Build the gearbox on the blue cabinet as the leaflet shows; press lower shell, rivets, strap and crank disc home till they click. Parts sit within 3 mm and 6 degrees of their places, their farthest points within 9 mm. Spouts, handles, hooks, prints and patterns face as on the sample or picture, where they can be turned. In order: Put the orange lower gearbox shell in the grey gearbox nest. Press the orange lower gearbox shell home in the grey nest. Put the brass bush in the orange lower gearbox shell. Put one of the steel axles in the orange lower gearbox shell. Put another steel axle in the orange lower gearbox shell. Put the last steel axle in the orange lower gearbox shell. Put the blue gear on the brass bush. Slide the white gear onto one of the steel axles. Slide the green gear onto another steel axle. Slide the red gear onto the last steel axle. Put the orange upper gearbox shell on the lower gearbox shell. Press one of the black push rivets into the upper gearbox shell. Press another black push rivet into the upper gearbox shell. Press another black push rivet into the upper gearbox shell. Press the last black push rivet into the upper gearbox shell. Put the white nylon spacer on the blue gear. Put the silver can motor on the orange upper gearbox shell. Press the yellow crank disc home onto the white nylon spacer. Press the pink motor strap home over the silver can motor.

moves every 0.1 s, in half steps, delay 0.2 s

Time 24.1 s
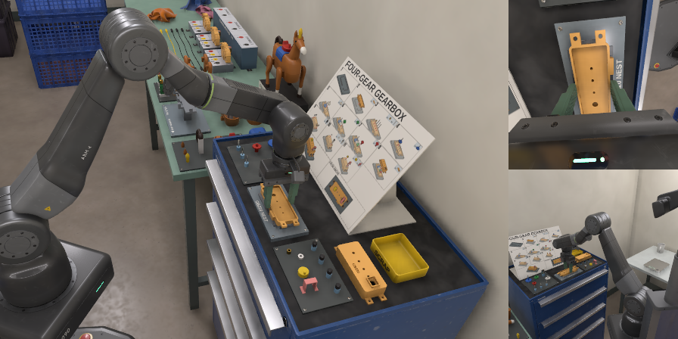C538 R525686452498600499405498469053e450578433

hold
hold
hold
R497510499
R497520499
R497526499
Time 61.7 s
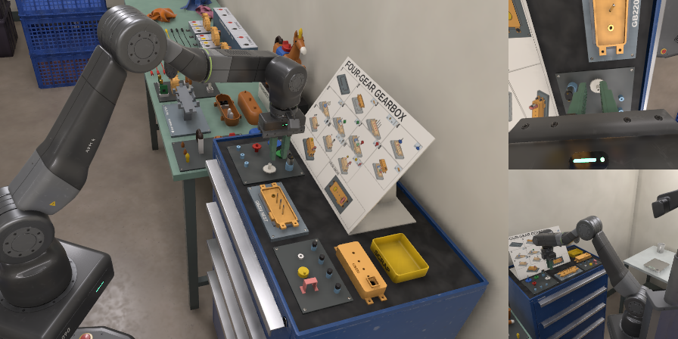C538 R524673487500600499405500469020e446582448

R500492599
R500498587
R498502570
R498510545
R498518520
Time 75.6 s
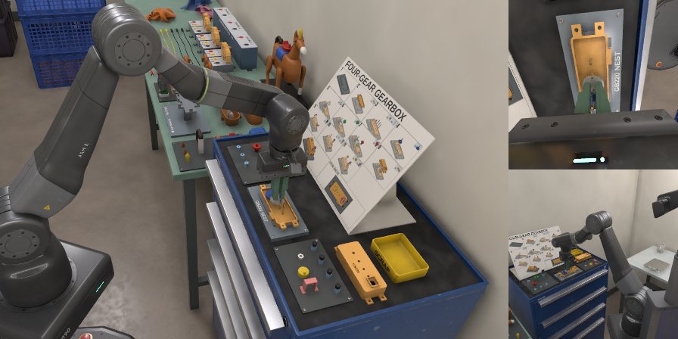C538 R524682455500600500405500469007e447576433

hold
R497500499500500500511
hold
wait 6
R497484499
R498468501
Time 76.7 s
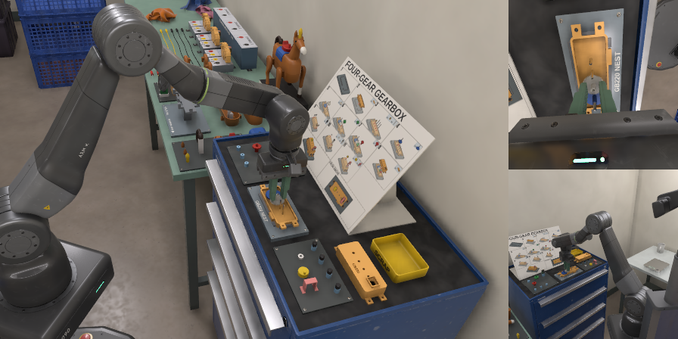C538 R524682455500600500405500469018e447576433

R498454513
R499450530
R503464558
R507484582500500500503
R507498597
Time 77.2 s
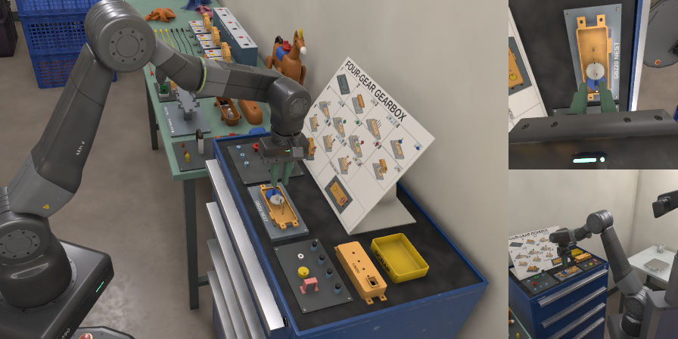C538 R524673460500600500405500469018e444574434

R508502599
R508502599
R508502599
R505504597
R506508593
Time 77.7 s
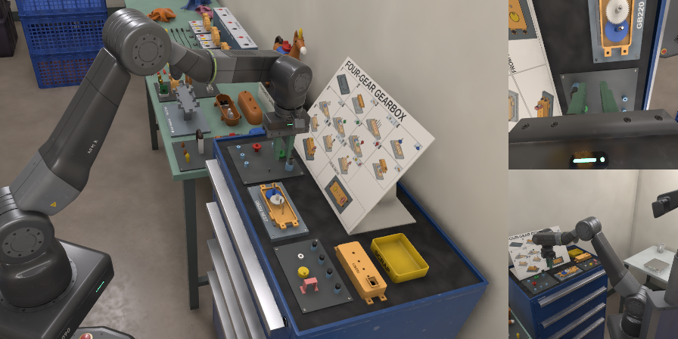C538 R527673487500600499405500469021e448582447

R504520575
R503530552
R501530527
R499524509
R498514501
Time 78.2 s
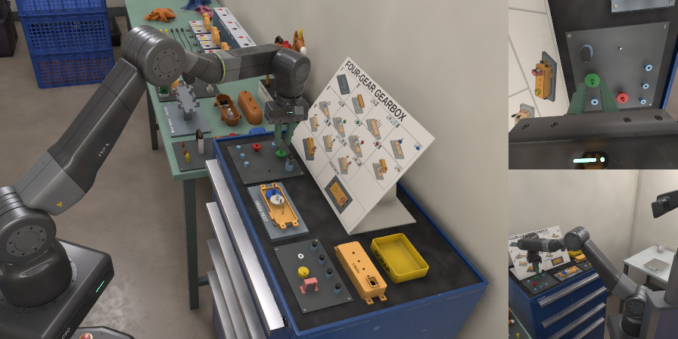C538 R529678507500600499405499469021e452595460

R497506499
hold
hold
hold
R497508499
R497518497
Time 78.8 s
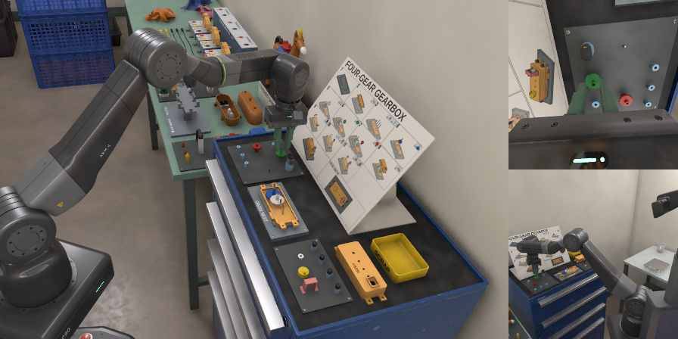C538 R529681508500600500405500469021e453597461

R497520497
R497514497
hold
hold
R497498499502500499479
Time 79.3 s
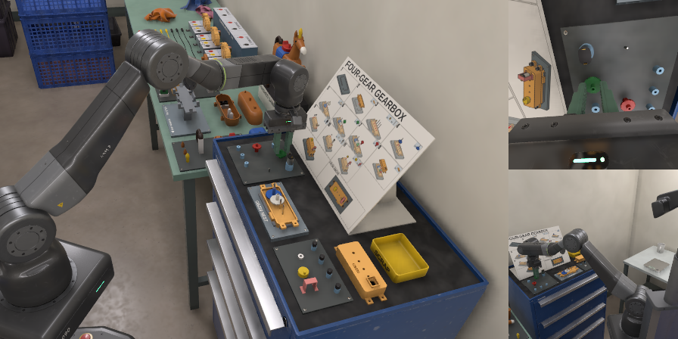C538 R529685507500600500405500469021e453598461

hold
hold
hold
hold
hold
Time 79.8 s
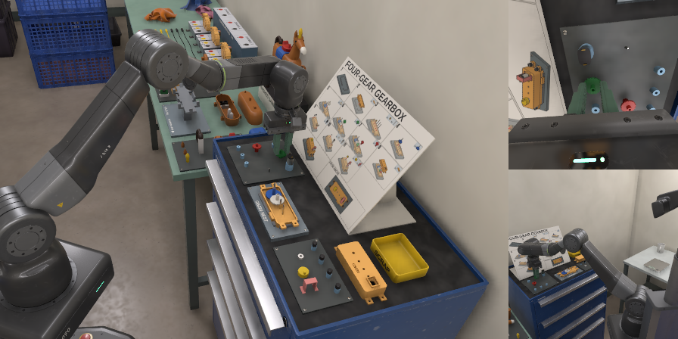C538 R529686507500600500405500469021e453597461

hold
hold
R497488499
R499474498
R498452494
R496440482
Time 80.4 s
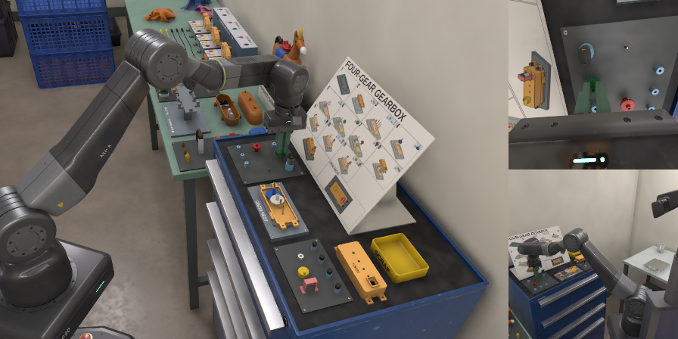C538 R529684507500600500405500469007e453597461

R493446449
R493464418
R493476399
R493486393
R493490391
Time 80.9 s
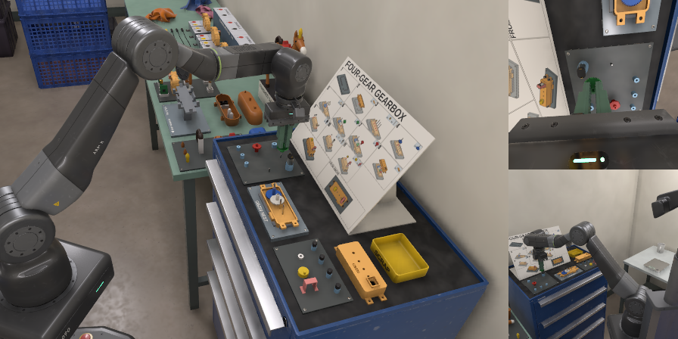C538 R528672494500600501405500469007e450588454

R490490389
R490488389497500499500
R491488393
R491494406
R495502422
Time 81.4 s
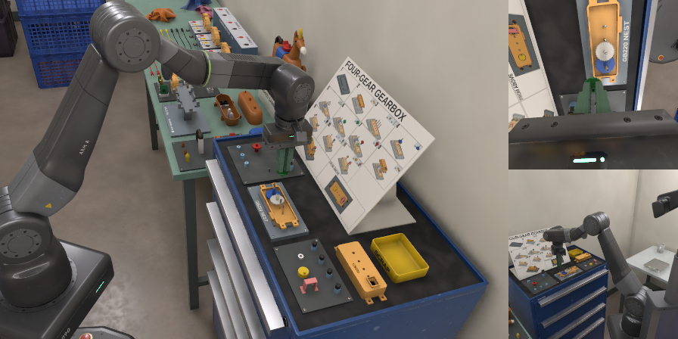C538 R526670464501600500405501469007e445576437

R495512449
R495518474
R497516491
R499508496
hold
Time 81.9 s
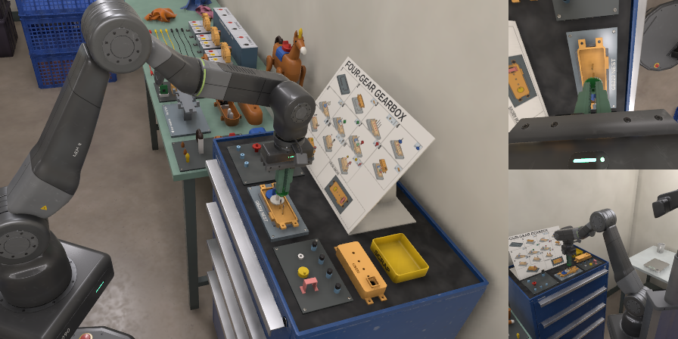C538 R525672450500600500405500469007e444573430

R497498499
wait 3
R497500499
R497502497
R497506497
R497506499
R497508499
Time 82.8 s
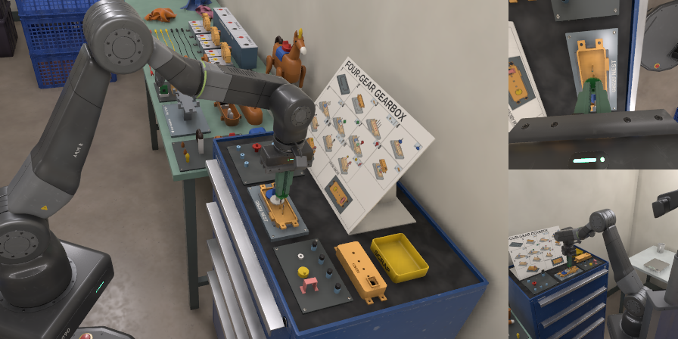C538 R525674449500600500405500469007e445573430

R497510497
R497510497
R497510499
R497510499
R497508499
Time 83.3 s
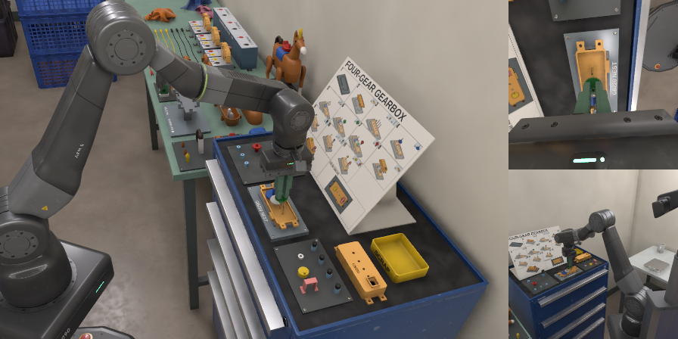C538 R525676449500600500405500469007e445574430

R497508499
R497508499
R497508499
R497506499
R497506499
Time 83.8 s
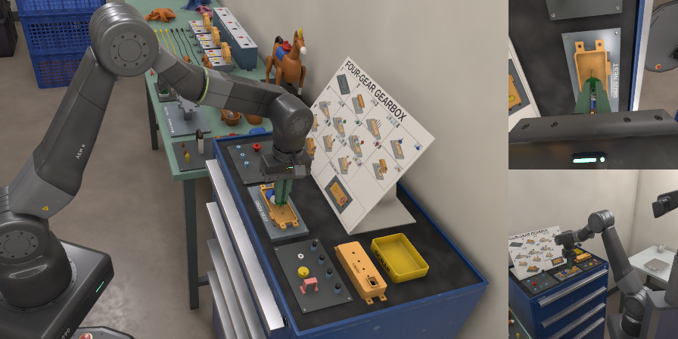C538 R525679449500600500405500469007e447575431

R497506499
R497508499
R497506499
R497502499
hold
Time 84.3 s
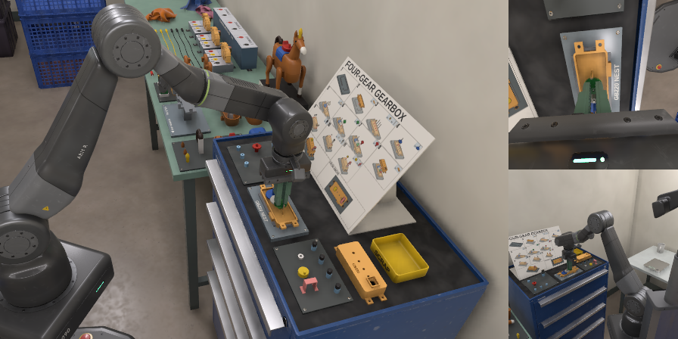C538 R525682449500600500405500469007e447576431

hold
R497500499500500500511
hold
hold
hold
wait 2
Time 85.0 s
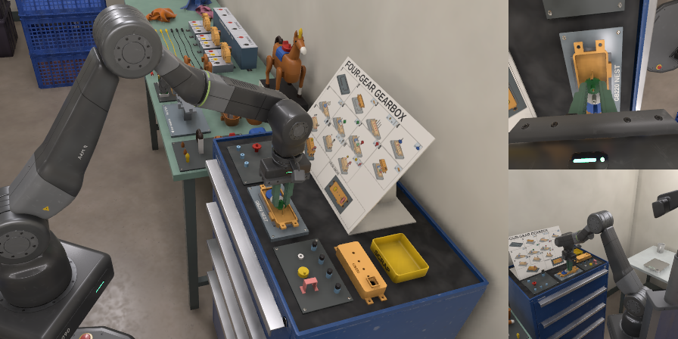C538 R525682449500600500405500469018e448576431

R497484499
R495470504
R492456526
R488452551
R481466574
R477482588500500500503
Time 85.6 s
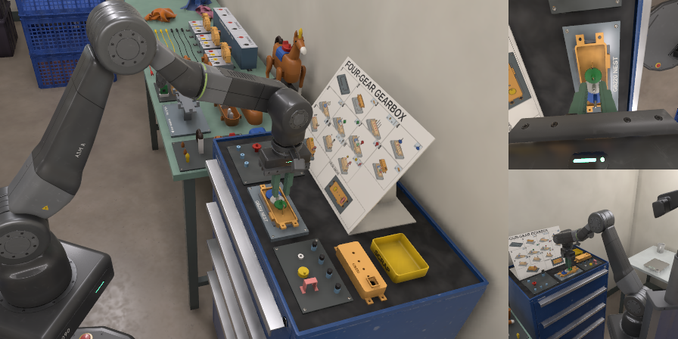C538 R525675453500600500405500469018e445574431

R475492595
R477496594
R477498594
R475500595
R475500595
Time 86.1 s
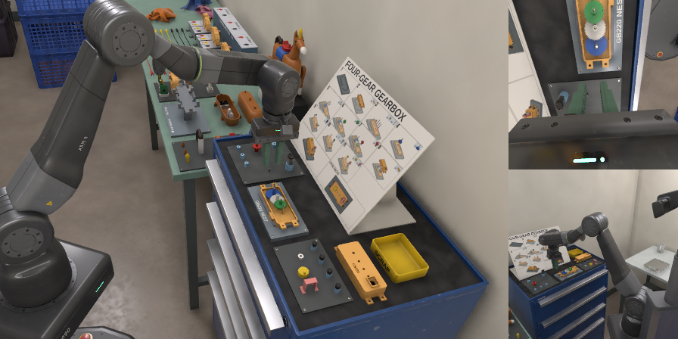C538 R519672478500600499405500469021e442576441

R477498594
R478504592
R479510587
R483524567
R488534544
